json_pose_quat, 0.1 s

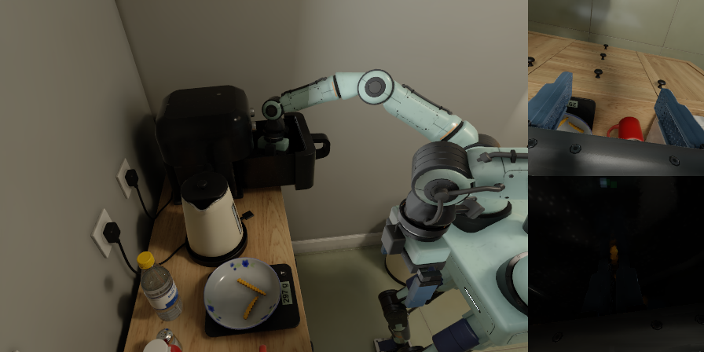R 470 -387 48, 9 24 -97, -93 37 0, 9. L 294 153 244, 0 0 -100, 0 100 0, 94. Camera 529 445 739, -3 -76 -64, -99 9 -6
{"right": {"position": [0.470, -0.387, 0.048], "rotation": [0.107, -0.558, 0.820, 0.073], "gripper": 0.009}, "left": {"position": [0.294, 0.153, 0.244], "rotation": [0.000, 0.000, -1.000, 0.000], "gripper": 0.094}}

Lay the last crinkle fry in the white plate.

{"right": {"position": [0.468, -0.389, 0.058], "rotation": [0.107, -0.554, 0.822, 0.073]}}
